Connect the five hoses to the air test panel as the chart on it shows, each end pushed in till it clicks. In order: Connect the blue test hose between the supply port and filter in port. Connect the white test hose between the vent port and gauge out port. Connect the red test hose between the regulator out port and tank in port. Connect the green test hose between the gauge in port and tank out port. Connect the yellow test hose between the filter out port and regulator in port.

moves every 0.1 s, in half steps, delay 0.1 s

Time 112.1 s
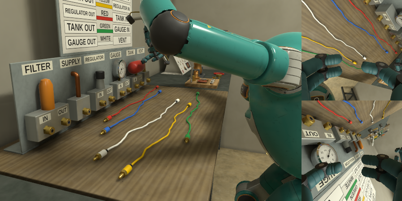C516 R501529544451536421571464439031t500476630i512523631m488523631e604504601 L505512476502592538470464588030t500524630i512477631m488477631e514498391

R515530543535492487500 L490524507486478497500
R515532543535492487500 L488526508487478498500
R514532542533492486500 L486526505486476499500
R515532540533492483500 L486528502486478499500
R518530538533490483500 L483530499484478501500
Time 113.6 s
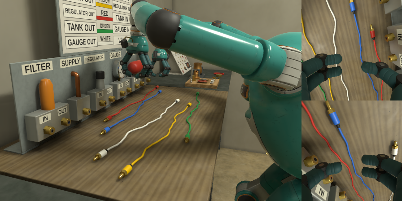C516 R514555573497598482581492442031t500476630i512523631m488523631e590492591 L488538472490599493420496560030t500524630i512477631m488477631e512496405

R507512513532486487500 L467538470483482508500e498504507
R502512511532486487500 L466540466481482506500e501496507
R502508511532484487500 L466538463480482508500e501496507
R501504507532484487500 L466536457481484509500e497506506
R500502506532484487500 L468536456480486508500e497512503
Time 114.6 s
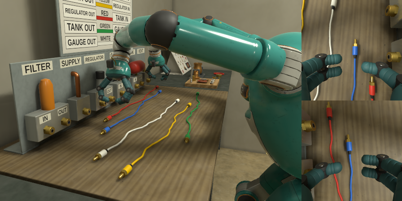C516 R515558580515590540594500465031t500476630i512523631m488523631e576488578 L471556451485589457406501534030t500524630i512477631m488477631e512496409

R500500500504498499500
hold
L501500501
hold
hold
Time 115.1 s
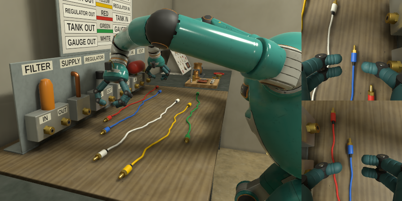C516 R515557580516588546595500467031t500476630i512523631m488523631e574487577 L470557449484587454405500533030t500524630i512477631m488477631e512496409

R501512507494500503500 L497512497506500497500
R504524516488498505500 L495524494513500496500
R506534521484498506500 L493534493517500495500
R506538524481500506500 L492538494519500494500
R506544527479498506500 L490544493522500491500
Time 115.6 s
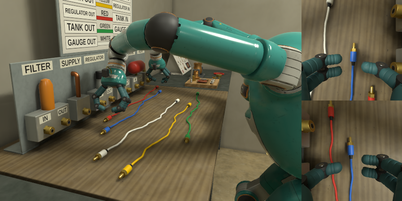C516 R516563583512592537595500468031t500476630i512523631m488523631e577489581 L469563448487592463405500533030t500524630i512477631m488477631e511498405

R506546530477498507500 L492546491523500493500
R505544523481500506500 L493544493519500494500
R504540516488500505500 L496540496513500496500
R502538509494498503500 L496538498509500498500
R501534504 L499534499
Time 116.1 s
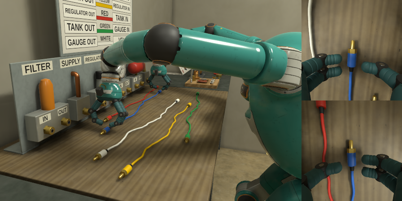C516 R517575589507597522595500469031t500476630i512523631m488523631e583496588 L467575447492597478405500533030t500524630i512477631m488477631e511505397

R500526500 L500526500500500500500
R500518500 L500520500
R500510500e497498497
hold
hold
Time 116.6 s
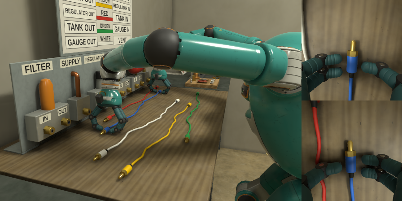C516 R517580589507597522595500469030t500476630i512523631m488522629e582498589 L467579447493598479406500533030t500524630i512477631m488478629e511507397

Rm500501502 Lm500499503
Rt500503500i500496500m500497502 Lt500497500i500505500m500502503
Rt500504500i500495500 Lt500496500m500503502
Rt500504500i500495500 Lt500496500i500505500
Rt500504500i500495500m500496501 Lt500496500i500505500m500503502
Ri500495500m500496501 Li500505500m500503502
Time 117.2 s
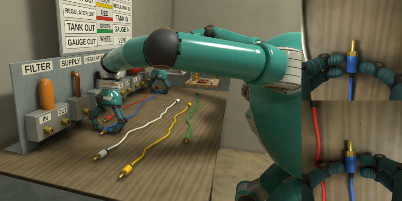C516 R517580589507597521595500470023t500479630i512519631m488520629e582498589 L467579447493598479406500533023t500520630i512481631m488479629e511507397

Rt500503500i500495500 Lt500497500i500505500m500503502
Rt500503500i500495500m500497502 Lt500497500i500505500m500503502
Rt500503500i500495500m500497502 Lt500497500i500505500m500503502
Rt500499500i500499500m500497502 Lt500502500i500501500m500503502
Rm500496501 Li500500499m500503502
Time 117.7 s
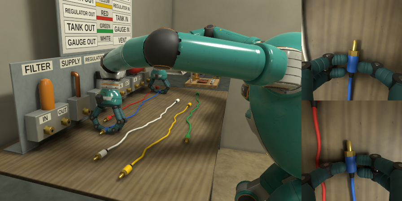C516 R517580589507597521595500470014t500483630i512513631m488515629e582498589 L467579447493598480406500533015t500517630i512487632m488484629e511507397

Ri500501499m500496501 Lm500503502
Rm500496501 Lm500503502
Rm500496501 Lm500503502
Rt500502499m500501501 Lm500503502
Rt500510495i500493497m500496498 Lm500503502
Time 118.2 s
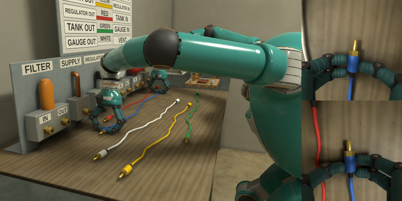C516 R517580589507597521595500470014t500481630i512514630m488511629e582498589 L467579447493598480406500533015t500519629i512487631m488487629e511507397

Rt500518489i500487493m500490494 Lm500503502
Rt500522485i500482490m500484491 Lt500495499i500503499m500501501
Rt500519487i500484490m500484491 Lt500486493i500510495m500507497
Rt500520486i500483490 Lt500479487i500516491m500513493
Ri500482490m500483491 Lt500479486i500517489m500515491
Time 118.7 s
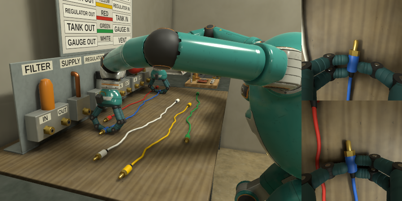C516 R517580589507597522595500469009t500486628i512512629m488511629e582498589 L467579447493598480406500533010t500515628i512488630m488489628e511507397

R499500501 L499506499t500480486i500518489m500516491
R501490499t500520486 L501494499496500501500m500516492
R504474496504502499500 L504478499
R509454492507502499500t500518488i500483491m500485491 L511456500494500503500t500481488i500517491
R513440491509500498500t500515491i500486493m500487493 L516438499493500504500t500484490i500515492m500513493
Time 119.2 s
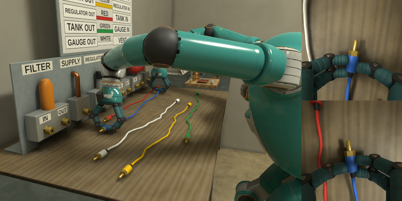C516 R518576589508597523595500469008t500486628i512512630m488511630e583497589 L468576447492597477406500533008t500514628i512488630m488489629e511506397

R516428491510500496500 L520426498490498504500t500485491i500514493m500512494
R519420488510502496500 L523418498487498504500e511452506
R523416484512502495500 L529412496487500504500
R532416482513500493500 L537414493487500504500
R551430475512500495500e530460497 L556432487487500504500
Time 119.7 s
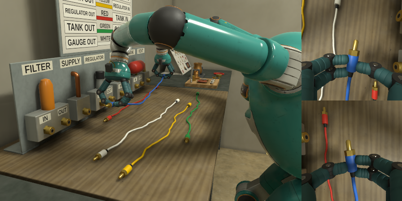C516 R523555585511594533595500468008t500486629i512512630m488511630e587488587 L474554445488594467405499532008t500514628i512488630m488489630e514495397

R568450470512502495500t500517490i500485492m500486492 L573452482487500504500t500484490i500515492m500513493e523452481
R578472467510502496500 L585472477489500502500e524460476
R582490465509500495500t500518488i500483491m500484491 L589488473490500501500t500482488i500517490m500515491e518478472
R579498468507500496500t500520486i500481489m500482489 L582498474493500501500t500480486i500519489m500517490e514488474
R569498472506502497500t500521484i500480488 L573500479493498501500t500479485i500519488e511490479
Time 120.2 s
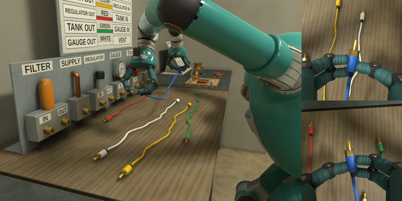C516 R546545577514589544595501469008t500486629i512512631m488511630e600480590 L498545438485589458406499533008t500514628i512488630m488489629e520485390

R558500477504502496500m500482488 L560500483493498501500e507492490
R543500482504500496500 L546498488
R523500490t500520486i500481489m500483489 L526500493499500499500t500480486i500518489
Rt500517488i500484491m500485491 L509500498499500499500t500483489i500516491m500514492
Rt500516490i500485492m500486492 Lt500485490i500515492m500513493
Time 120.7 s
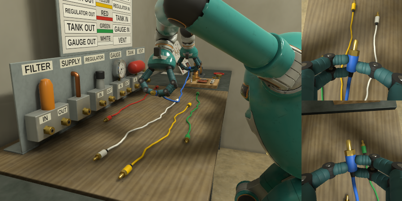C516 R555545573515587547595500468008t500486629i512512631m488510630e604480591 L508545435484588454405500532008t500514629i512488630m488489630e521484388

hold
hold
hold
B500502500
B501507500
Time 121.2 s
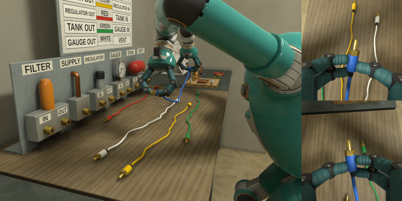C516 R555545573516587546595500468008t500486629i512512631m488511631e604480591 L508545435484587454405500532008t500514629i512488631m488489630e521484388

B503513500
L497502497 B504518500
B504523500
B505527500
B506530500
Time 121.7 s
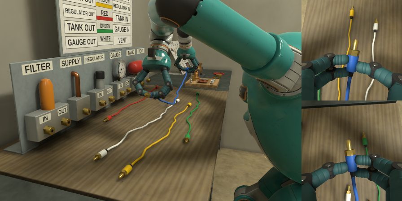C516 R551545565516587546595500468008t500486629i512512631m488511631e600480584 L504545428484587454405500532008t500514629i512488631m488489630e517484381

B506532500
B507534500
B507535499
B507536499
B507536500
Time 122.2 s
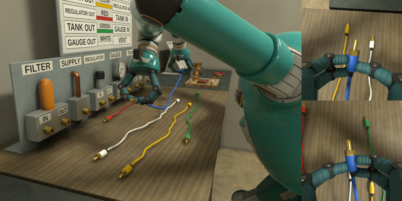C516 R541545549516587546595500468008t500486629i512512631m488511631e591480569 L494545411484587454405500532008t500514629i512488631m488489630e508484366

B507534500
B506532500
B506530500
B505527500
B504522500
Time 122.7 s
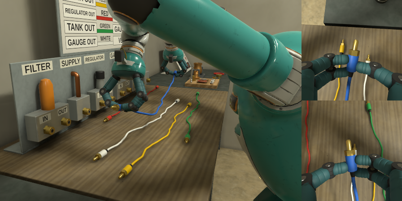C516 R532545533516587546595500468008t500486629i512512631m488511631e581480552 L485545395484588454405500532008t500514629i512488631m488489630e498484349

B504518500
B503513500
B502508500
hold
hold
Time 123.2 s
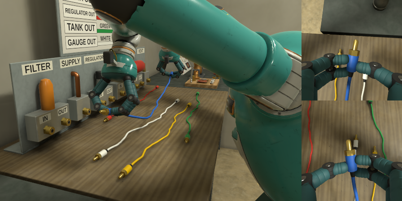C516 R528545526516587546595500468008t500486629i512512631m488511631e576480544 L480545388484588454405500532008t500514629i512488631m488489630e493484341

hold
hold
hold
R491496490499494501500 L496498501503506500500
R483494478496486504500 L491494505506514500500
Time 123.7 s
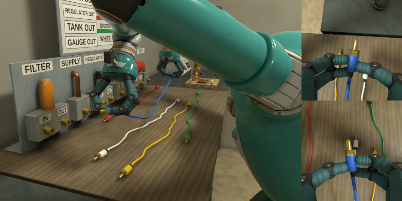C516 R527545525515588546595500470008t500486629i512512631m488511631e576479544 L480545389483588455406500534008t500514629i512488631m488489630e494484341

R473492468494480505500 L487492507507520502500
R468490462494476505500 L486490508508524500500
R462488456493472507500 L484490509510528499500
R457486450491468508500 L480490510511530500500
R456486449491466508500e478502491 L480490510513532502500
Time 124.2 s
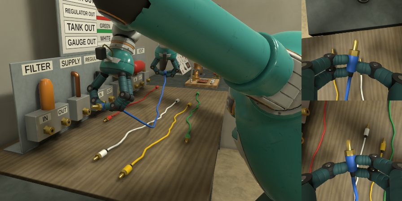C516 R519542515501590543599504490008t500486629i512512631m488511631e573478542 L476542391475591466415496553008t500514629i512488631m488489630e495484337

R456486449491466508500 L480490510513534502500
R456488449490466509500 L480492510513534502500
R454488447490466509500 L480494510514534501500
R454490447491466508500 L480496508513532499500
R456494446491466508500 L480496508511532500500e515506470
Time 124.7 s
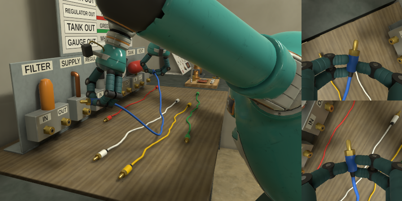C516 R506539501481593531597512522008t500486629i512512631m488511631e567477538 L470540395466593487436487576008t500514629i512488631m488489630e498486329

R457498444491468508500 L480500510513532502500e517506471
R457504442491466508500 L481502512513534502500
R457508442490466509500 L483504508511534500500
R457512439490466509500e474506486 L483506508513532499500
R459518435491466508500e468508483 L484510509514532501500
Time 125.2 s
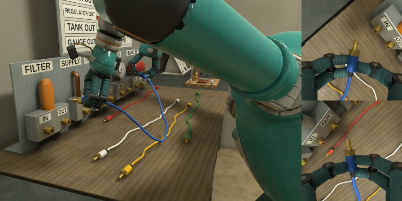C516 R494539484466593515584523550008t500486629i512512631m488511631e560478535 L465541398465593508463478590008t500514629i512488631m488489630e502489321

R459522435491468508500e465514483 L484514509513534502500
R459524435490468509500e467518484 L486518508511534500500
R458522433490466509500e465520483 L486522508513532499500
R459524432491466508500t500517489i500484491e463522480 L486524508514532501500
R459524435491466508500t500516490i500485492 L486524508513534502500
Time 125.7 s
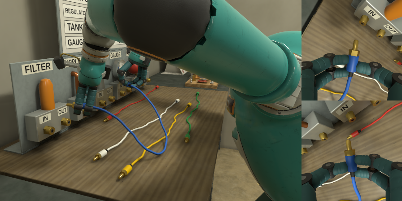C516 R481546463457590493560534573008t500486629i512512631m488511631e548483528 L461546401471590532495465594008t500514629i512488631m488489630e507495313

R460524442490466509500t500517489i500484491 L486524508511534500500
R462524453491468508500t500516490i500485492 L484526509511532500500
R459536464493476507500 L475538512510524502500
R453548472496486504500 L467550514506516500500
R455554490 L464554514
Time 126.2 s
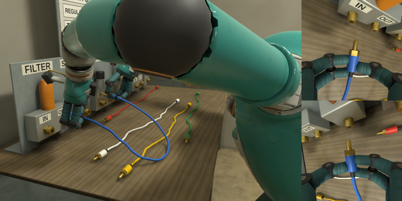C516 R471554450456587476539542582008t500486629i512512631m488511631e541491525 L456554404480587546518457589008t500514629i512488631m488489630e506498312

R462550505 L465550513
R471540510e486520491 L473540512501500501500
R480528508 L480528508
R490514504 L489514502
R497506503
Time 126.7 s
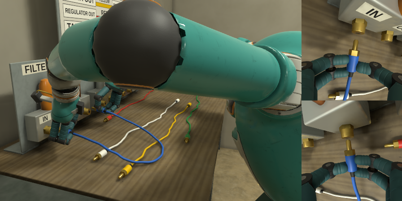C516 R462564451456586475537543582008t500486629i512512631m488511631e535498522 L448565407481586547520457588008t500514629i512488631m488489630e500502318

hold
hold
L500500500
R500500500 L500502500499500499500
R499506496499498496500 L498504504497500494500
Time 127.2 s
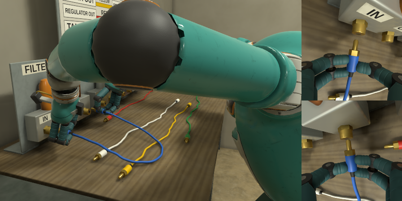C516 R462565451456586475537543582008t500486629i512512631m488511631e535499522 L448565407481586547520457588008t500514629i512488631m488489630e500502318

R498510491496494490500 L498506510498502491500
R496512490496494490500 L497506511498504491500
R498508491496496493500 L497506508497502494500
R499504496 L496504504
R497502500 L493502504499500499500e494494511
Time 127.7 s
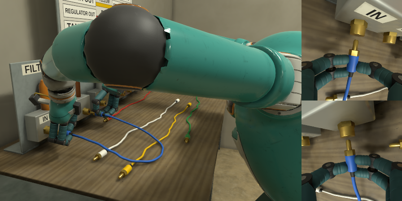C516 R462567449463588471537543582008t500486629i512512631m488511631e533502520 L447567409487588545519458589008t500514629i512488631m488489630e497503321

R494500503 L490500504
R491500502 L490498504
R490500504 L491500502
R490500504501500499500 L490500504
Rt500518488i500483491m500484491
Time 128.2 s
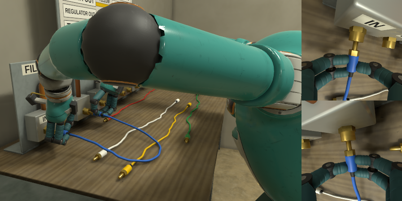C516 R460567450463588471537543582008t500486629i512512631m488511631e533502520 L445567410487589545519458589008t500514629i512488631m488489630e495502324

Rt500520486i500482489m500483489 Lt500483490
Rt500521484i500480488m500481487 L496500501t500481488i500517490m500515491
Lt500480486i500519489m500517490
R494500503 Lt500479485i500520488m500518489
R490500504497498497500 L489498502500502497500
R484498506497498494500 L483498505499504493500
R480498508497498494500 L480498505
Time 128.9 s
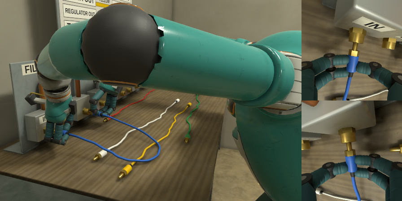C516 R460567450464589471537542583008t500487629i512512631m488510631e532503519 L444567410489589545519458589008t500514629i512488630m488489630e495503325

R478498509497498494500 L481500506499502496500
R480500508 L480498508
R476502509 L477500507
R474500510 L474500507
R473500512 L473500509
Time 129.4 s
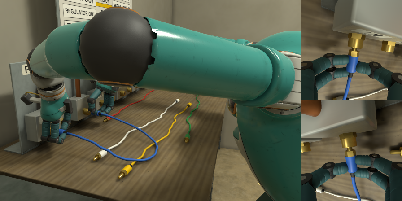C516 R458567450469590469538542583008t500487628i512513630m488510631e531505517 L443566410493590544519458589008t500514629i512488630m488489630e493504328

R473502512 L473500509
hold
hold
R464500514
R458500517
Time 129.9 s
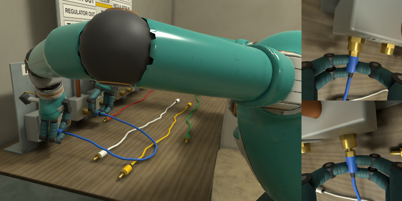C516 R458567450469590469538542583008t500487628i512513630m488511631e531505517 L442566411492590544519458589008t500514629i512488630m488489630e492504328

R464502514
hold
R491506502499500499500 L491506502499500499500
hold
L491506502
